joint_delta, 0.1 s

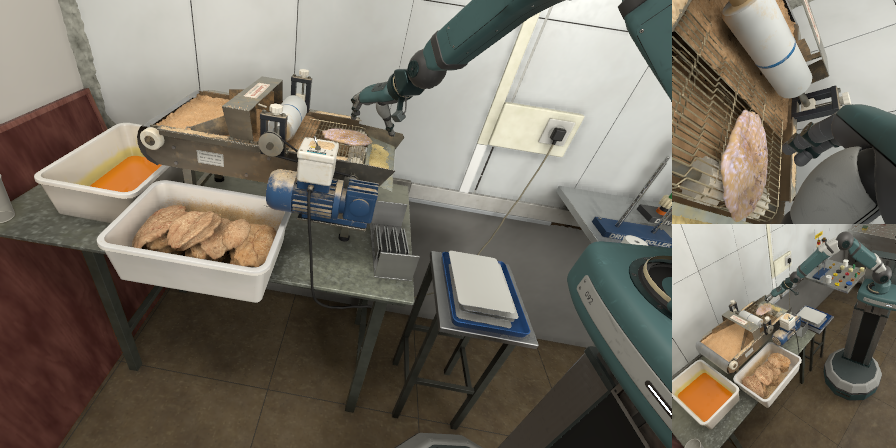R joints 63 44 91 -5 -36, 375 -622 1115, -18 -43 -88, 82 -56 11, 96, tips 15 -9 124, 21 103 125, 4 103 125. Torso joints 815. Base. Camera 513 283 1465, -7 -79 -60, -99 0 12

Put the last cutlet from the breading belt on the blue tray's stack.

R500580443412494500i500500500m500500500 B500500500
